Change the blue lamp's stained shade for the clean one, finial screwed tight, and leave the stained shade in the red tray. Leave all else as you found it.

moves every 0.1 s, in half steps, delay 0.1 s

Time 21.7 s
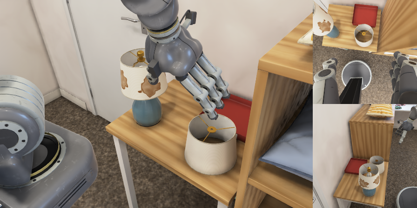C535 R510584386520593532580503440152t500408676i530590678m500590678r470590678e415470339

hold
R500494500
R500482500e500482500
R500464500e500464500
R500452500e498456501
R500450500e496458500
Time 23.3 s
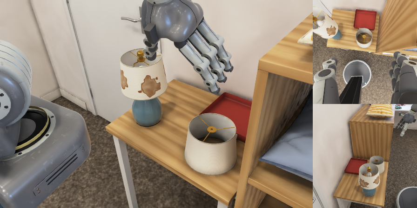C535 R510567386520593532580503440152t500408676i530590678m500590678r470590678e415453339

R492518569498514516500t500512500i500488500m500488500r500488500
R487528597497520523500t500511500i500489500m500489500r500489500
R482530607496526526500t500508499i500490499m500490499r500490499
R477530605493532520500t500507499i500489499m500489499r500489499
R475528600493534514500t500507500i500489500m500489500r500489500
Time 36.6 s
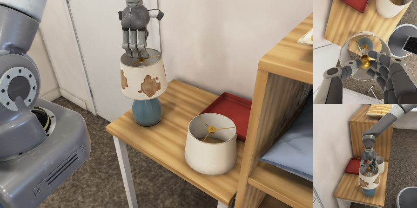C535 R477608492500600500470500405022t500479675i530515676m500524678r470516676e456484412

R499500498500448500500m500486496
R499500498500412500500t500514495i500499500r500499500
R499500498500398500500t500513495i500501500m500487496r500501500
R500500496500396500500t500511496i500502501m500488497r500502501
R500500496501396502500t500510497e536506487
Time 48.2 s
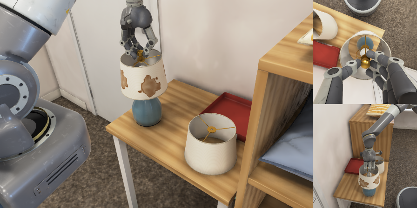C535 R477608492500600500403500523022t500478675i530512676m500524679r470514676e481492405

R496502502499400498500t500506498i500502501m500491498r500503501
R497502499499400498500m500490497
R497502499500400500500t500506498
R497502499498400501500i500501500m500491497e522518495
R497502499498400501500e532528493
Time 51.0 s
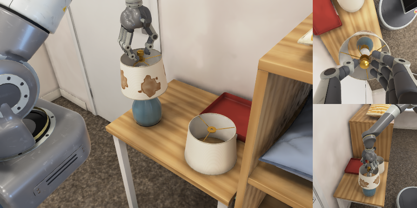C535 R476608492500600500403500475036t500469676i530528678m500529679r470528678e474488407

R502500499500604500500
R500498500500604500500
R497500499500602500500
R500500500500604500500
R500500500500606500500
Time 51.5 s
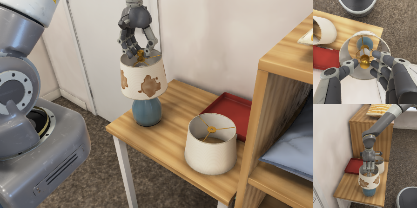C535 R476608492500600500419500559035t500469676i530528678m500528678r470528678e468486409

R500500500500608500500
R499500498500608500500
R500500500500608500500
R500500500500610500500
R500500500500610500500
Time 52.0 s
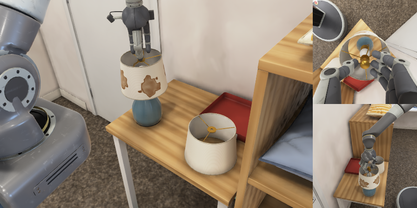C535 R476608492500600500509500600035t500469676i530528678m500528678r470528678e459485412

R499500498500608500500
R499500498500608500500
R500500500500608500500
R500500500500608500500
R500500500500608500500
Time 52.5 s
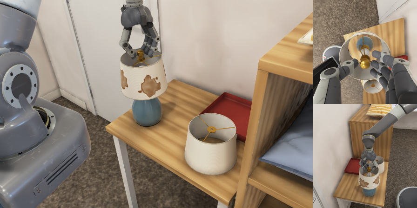C535 R477608492500600500595500532035t500469676i530528678m500528678r470528678e448484415

R499500498500608500500
R500500500501610497500
R500500500499610498500
R500500500500608500500
R502500499500608500500
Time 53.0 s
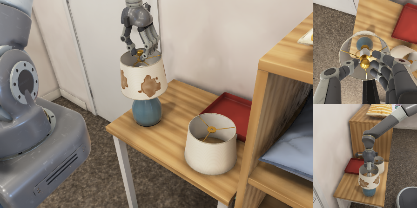C535 R476608492500600500582500442035t500469676i530528678m500528678r470528678e440485418

R499500498500608500500
R498500501502608499500e467510510
R500500500500608500500
R502500499500590500500
R500500500500548500500
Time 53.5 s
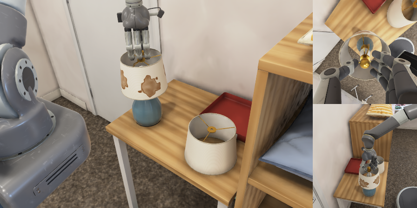C535 R476608492500600500492500400035t500469676i530528678m500528678r470528678e430488421

hold
hold
Rt500503500i500498500m500498500r500498500
Rt500505500i500495500m500496500r500496500
Rt500505500
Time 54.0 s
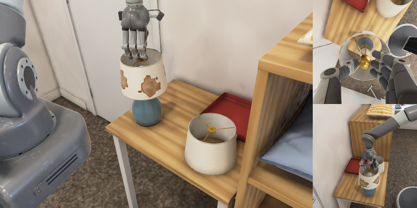C535 R476608492500600500471500404034t500470676i530528678m500527678r470528678e428489421

Rt500505500i500495500m500496500r500496500
Rt500505500i500495500m500496500r500496500
Rt500501500m500496500r500496500
Rt500503499i500499500m500499500r500501500
Rt500510496i500497498m500496498r500498499
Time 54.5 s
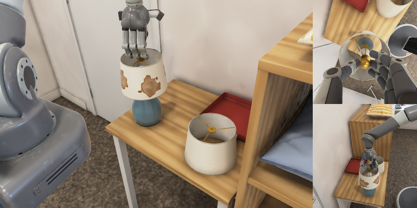C535 R476608492500600500471500404025t500475676i530520678m500523678r470521678e428489421

Rt500517493i500494497m500493497r500494498
Rt500520492i500493497m500490496r500492497
R499498498500498500500t500518493r500494498
R501498497500464500500t500516494i500496499m500487496
R501498497500420500500i500498500m500485496r500498500
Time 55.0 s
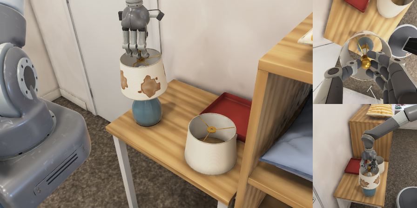C535 R476608492500600500475500403022t500480675i530513675m500525678r470514675e428489422

R501498497500398500500
R501498497500392500500t500514495
R501498497502390499500t500513496m500486497r500500501
R501498497502390499500t500512496i500501501r500501501
R503498497500390500500t500511496m500487497r500502501
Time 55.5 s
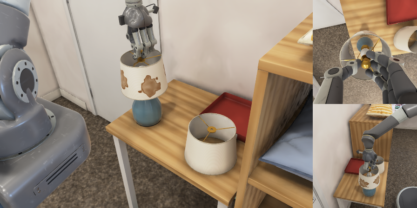C535 R476608492500600500573500432022t500479676i530512675m500524678r470513676e439485418

R504500498500390500500t500509496i500502501m500490497r500502500
R504500498500392500500t500507498i500503501m500492498r500503501
R504500498500390500500t500506498r500503501
R504500500500390500500m500491498
R504500500500392500500
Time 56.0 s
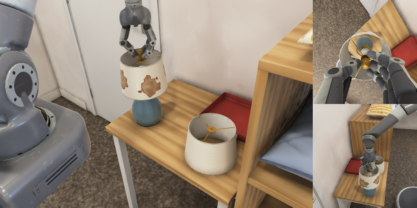C535 R476608492500600500598500518023t500478676i530515676m500524678r470517677e446484415

R503500501500392500500
R503500501500390500500
R503500501500390500500
R502500504500390500500
R502500504498390501500
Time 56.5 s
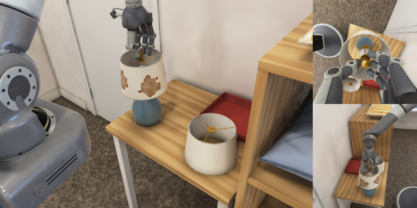C535 R476608492501600500535500593023t500478676i530515676m500524678r470517677e455484412

R501500502498392501500
R499500503500392500500
R499500503500390500500
R499500503500390500500
R498500501500390500500
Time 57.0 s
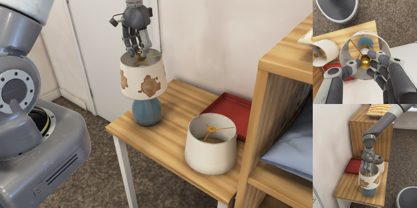C535 R477608492500600500430500572023t500478676i530515676m500524678r470517677e466486409

R498500501500390500500e537512491
R498502501498392501500
R498500501498394501500
R497500499500396500500
R497502499500398500500
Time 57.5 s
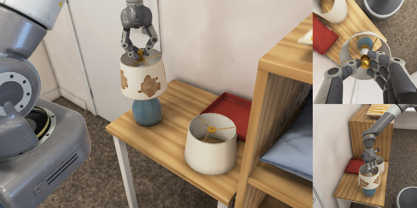C535 R477608492500600500402500478023t500477676i530515676m500524678r470517677e474489407

R497502499500396500500
R497502499500396500500e543524488
R498502496500394500500e568544482
R499502498500422500500e560542483
R499502498500466500500
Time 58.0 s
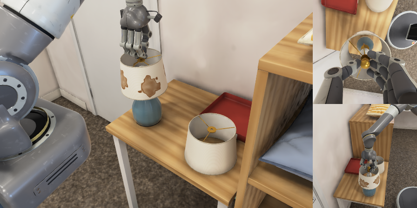C535 R477608492500600500454500411023t500477676i530515676m500523678r470517677e484494404

hold
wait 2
Rt500503499m500496499
Rt500499500m500501500
Rt500498500i500502500m500502500r500502500
R501502497500500500500t500498500i500504500m500503500r500504500
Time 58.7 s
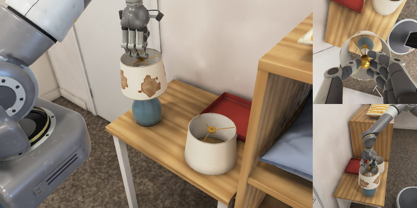C535 R476608492500600500461500408025t500476676i530515676m500524678r470517677e487497403

Rt500497500i500505500m500504500r500505500
Rt500494500i500509501m500505500r500507501
R500498500i500508501m500502500r500506501
Ri500507501r500505501
Rt500499500
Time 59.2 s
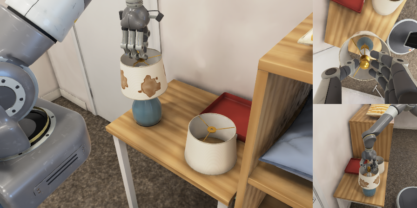C535 R477608492500600500461500408036t500470676i530525677m500529678r470525678e487497403

hold
R500500500500524500500r500501500
R500500500500562500500r500501500
R500500500500584500500
R500500500500590500500e489492505
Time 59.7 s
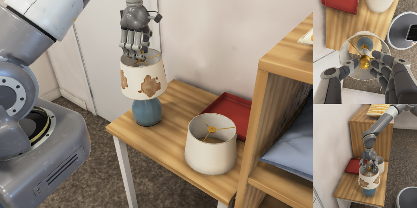C535 R476608492500600500435500424036t500469676i530527678m500529678r470528678e485495404

R500500500500590500500
R500500500500590500500
R500498500500588500500
R500498500500590500500
R500500500500590500500
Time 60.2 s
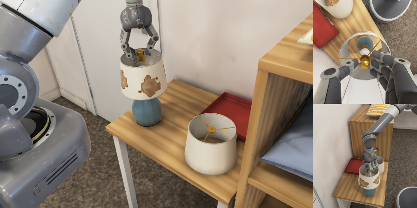C535 R476608492500600500400500490036t500469676i530527678m500529678r470528678e482493405

R500500500500590500500
R499500498500566500500e492494501
R500500500500530500500
R502500499
hold
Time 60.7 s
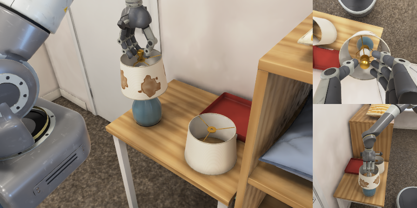C535 R477608492500600500415500553036t500469676i530527678m500529678r470528678e478491406

Rt500502499m500498499r500499500
Rt500506499i500496500m500494499r500495500
Rm500495500
Rt500505500i500496500m500496500r500495500
Rt500504500i500496500m500496500r500495500
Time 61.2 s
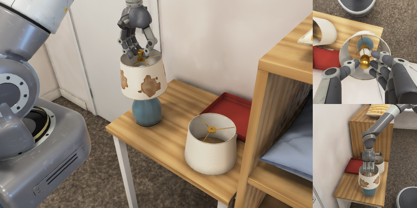C535 R477608492500600500415500553027t500474676i530524678m500524678r470524678e478491406

Rt500504500i500496500m500499500
Rt500501500i500500501r500499500
Rt500507498i500498500m500496499r500498499
Rt500514495i500495498m500492498r500494498
Rt500518493i500492497m500489497r500492497
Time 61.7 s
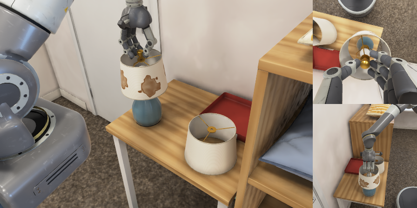C535 R477608492500600500415500553025t500476676i530522678m500524678r470520678e478491406

Rm500489496
R496500502500476500500t500516494i500495499m500487496r500495499
R496500502500440500500t500514495i500498500r500498500
R498500501500418500500t500513495
R498500501500412500500t500511496i500501500m500489497r500501500
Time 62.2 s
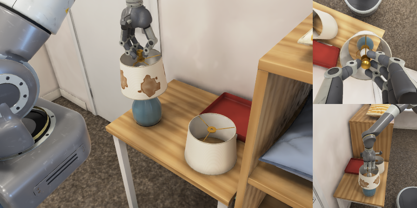C535 R477608492500600500406500534022t500479675i530513675m500524678r470511675e480491406

R496500500500410500500t500510497i500502501m500490498r500502501
R497500499500410500500t500508497i500503501m500489497
R497500499500412500500r500502501
R497502499500412500500t500507498e520516496
R497502499500412500500t500506498i500501500m500489497r500502500
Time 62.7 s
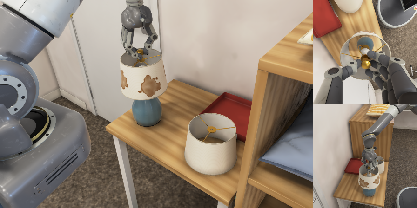C535 R477608492500600500416500446023t500479675i530516676m500525679r470513676e485495404

R497500499500412500500i500501500
R499498498499434498500m500490497
R499496498500470500500
R499488498
R499480498t500508497m500489497r500499500
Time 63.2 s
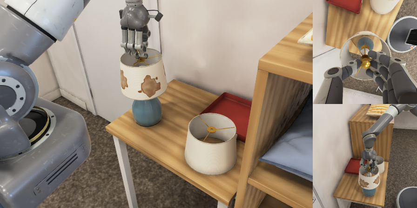C535 R476608492500600500457501410023t500478675i530516676m500524679r470515676e487496403

R499482498t500509497i500499500
R500492500m500488496
hold
hold
R502494495499502498500t500507498
